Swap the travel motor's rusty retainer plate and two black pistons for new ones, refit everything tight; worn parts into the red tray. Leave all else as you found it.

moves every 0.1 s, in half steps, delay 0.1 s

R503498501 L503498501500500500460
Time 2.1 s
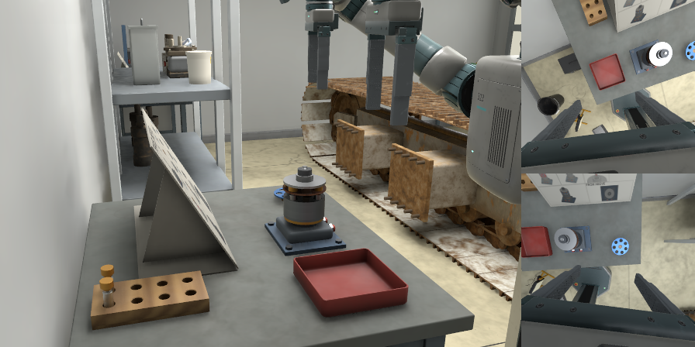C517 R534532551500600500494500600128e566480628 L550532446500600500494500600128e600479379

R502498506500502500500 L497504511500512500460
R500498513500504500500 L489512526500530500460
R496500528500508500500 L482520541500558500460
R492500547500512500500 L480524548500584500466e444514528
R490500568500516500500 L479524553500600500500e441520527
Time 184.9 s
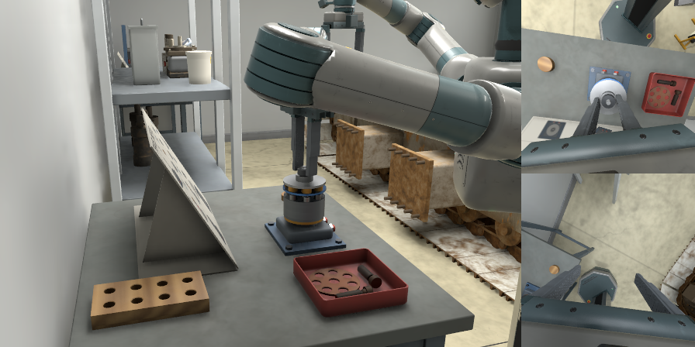C517 R563532640500600500582500558128e635502664 L523574503500600500561500421038e509508419

L501498497500358500500
L503498497500358500500e514462498
L503500497500356500500
L501498497501356502500
L501498497501358502500e516462503
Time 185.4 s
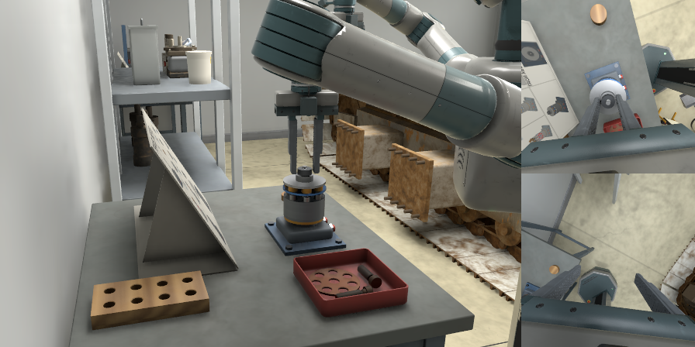C517 R563532640500600500582500558128e635502664 L523574503500600500598500518038e512499419

L501498497500358500500
L501498497500358500500
L502498499500366500500e516462505
L502498499502406499500
L501498497502452499500
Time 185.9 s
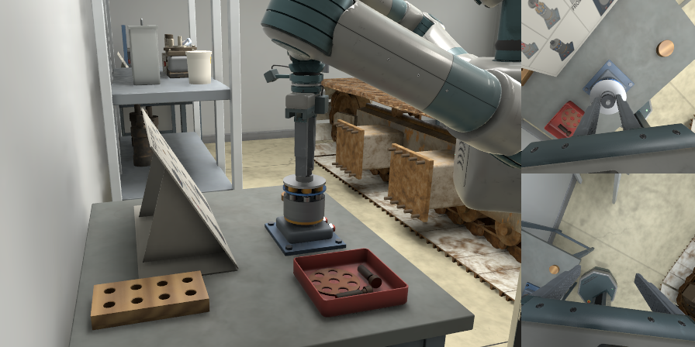C517 R563532640500600500582500558128e635502664 L523574503500600499530501595038e516491420

hold
hold
hold
L503498497500500500482
hold
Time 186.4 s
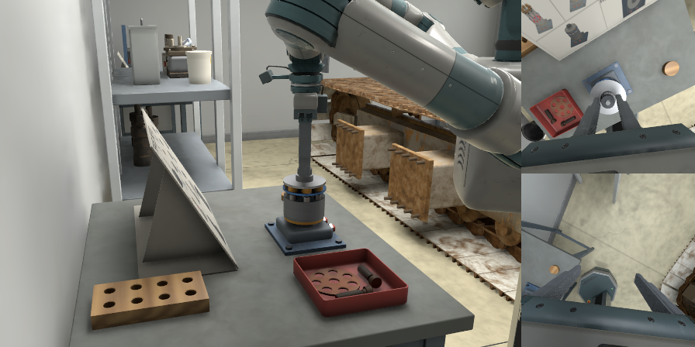C517 R563532639500600500582500558128e635502664 L523574503500600500509500600038e517489420

hold
hold
L502498499500508500500
L502498499500548500500
L502500499501592502500e485528500
R501498497 L502500499500622500500
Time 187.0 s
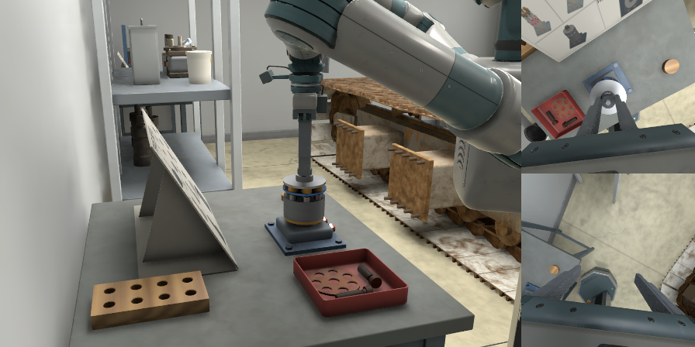C517 R563532639500600500582500558128e635502664 L523574503500600500517500598031e517490420

L502500499500632500500
L502500499500634500500e482538497
L502500499500636500500
L502500499500636500500
L501500497500636500500e485540498
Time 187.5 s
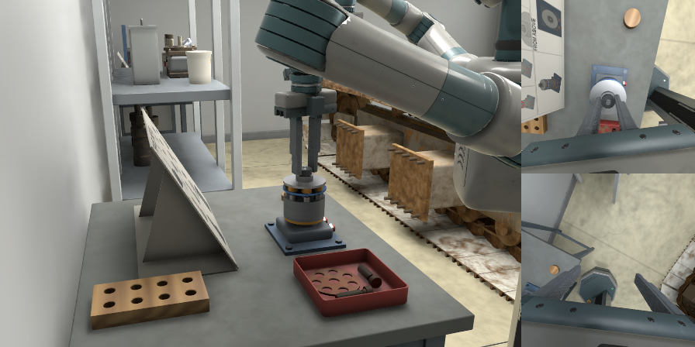C517 R563532639500600500582500558128e635502664 L523574503500600500591500541031e513498419

L501500497500636500500
L501500497502636499500
L501500497502636499500e487536500
L502500499500634500500
L502500499500634500500
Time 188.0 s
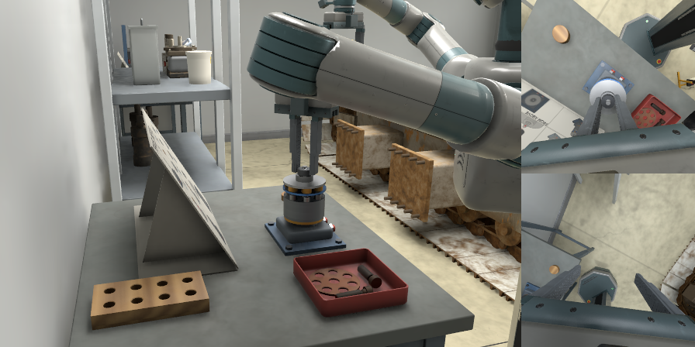C517 R563532640500600500582500558128e635502664 L523574503500600500581500442031e510506419

L502500499500630500500
L502500499500612500500e492526502
L502500499500588500500
L502500499500572500500
L502500499500566500500
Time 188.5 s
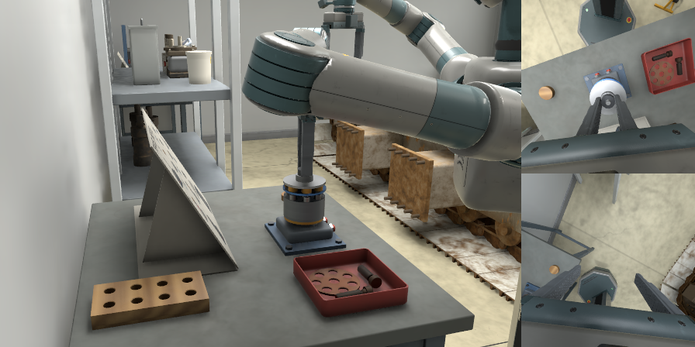C517 R563532639500600500582500558128e635502664 L523574503500600500504500400031e508512420

L502500499500564500500
L502500499499564498500
L502500499500564500500
L502500499500562500500
L502500499500550500500e496512501
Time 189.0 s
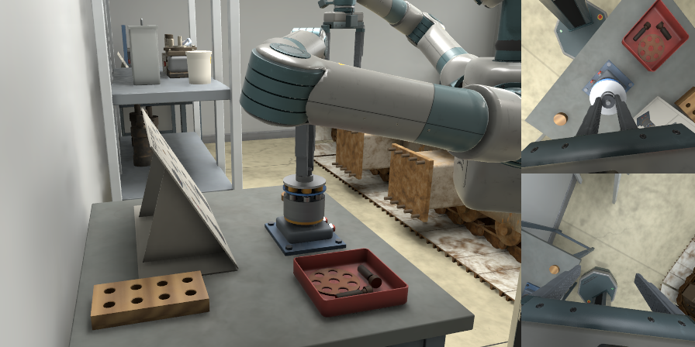C517 R563532639500600500582500558128e635502664 L523574503500600500456500410031e507516420

L502500499500536500500
L502500499502528499500
L501498497500498500500
hold
hold
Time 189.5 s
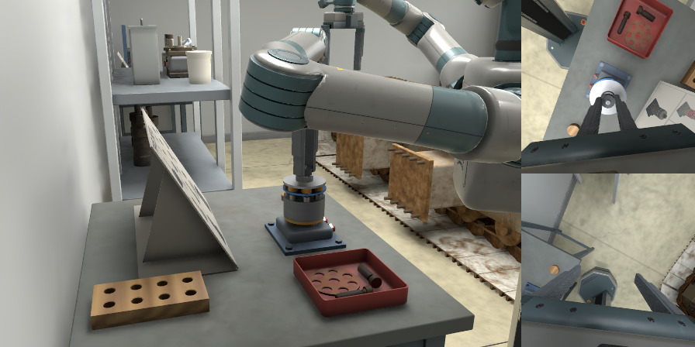C517 R563532639500600500582500558128e635502664 L523574503500600500435500424030e506517421

hold
hold
L501498497500498500512
L501494497
L503472497
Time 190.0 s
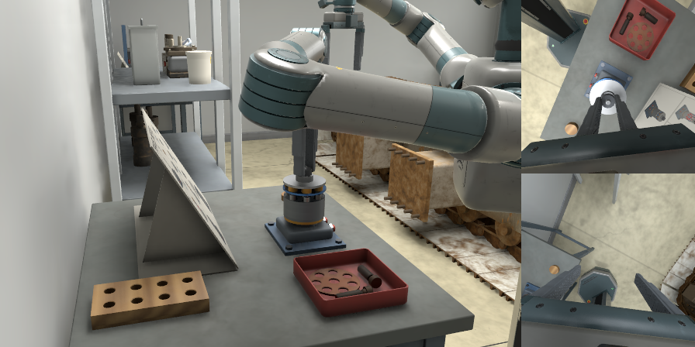C517 R563532640500600500582500558128e635502664 L523574503500600500438500422034e506517421

L506446498
L516422503
L533412506
L555412514e513432527
L572420517500500500538
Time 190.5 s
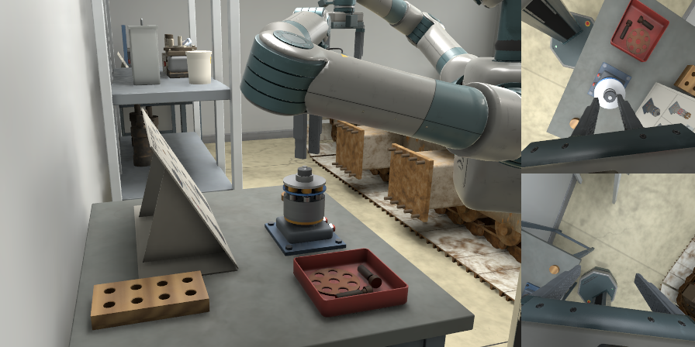C517 R563532639500600500582500558128e635502664 L525562504500600500438500421042e508510422

L575436518
L567454514
L543474510
L521488502
hold
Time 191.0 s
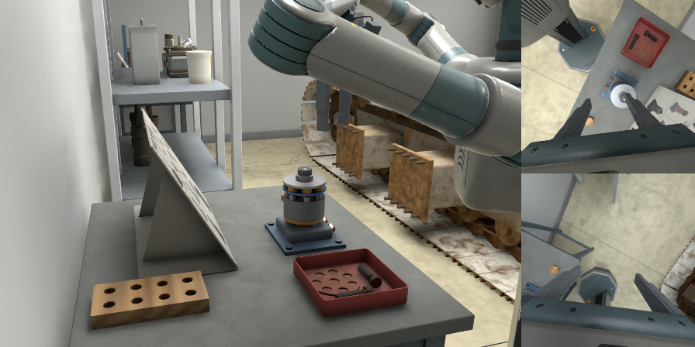C517 R563532640500600500582500558128e635502664 L539549508499600500438499421080e511498430

hold
hold
hold
hold
hold
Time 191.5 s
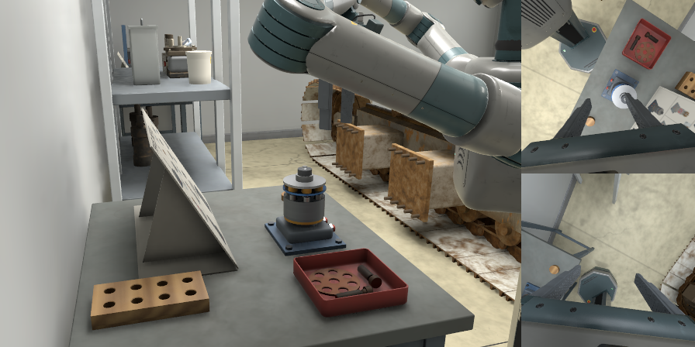C517 R563532639500600500582500558128e635502664 L540549508500600500438500421080e511497430

hold
hold
hold
hold
hold
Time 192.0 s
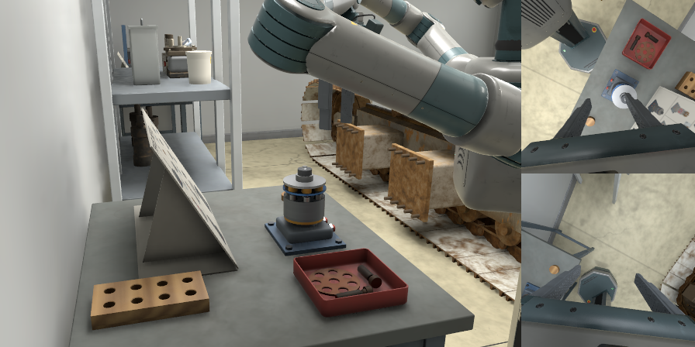C517 R563532640500600500582500558128e635502664 L540549508500600500438500421080e511497430

done
